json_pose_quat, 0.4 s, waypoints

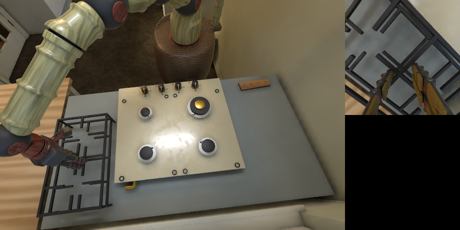R 602 -581 115, 0 0 -100, 75 66 0, 43. Base. Camera 781 -193 747, -42 5 -91, 18 98 -4
{"arm": {"position": [0.602, -0.581, 0.115], "rotation": [0.002, 0.411, 0.911, 0.000], "gripper": 0.043}, "base": [0.000, 0.000, 0.000]}

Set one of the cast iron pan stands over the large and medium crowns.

{"arm": {"position": [0.601, -0.577, 0.150], "rotation": [0.001, 0.410, 0.912, 0.000], "gripper": 0.030}}
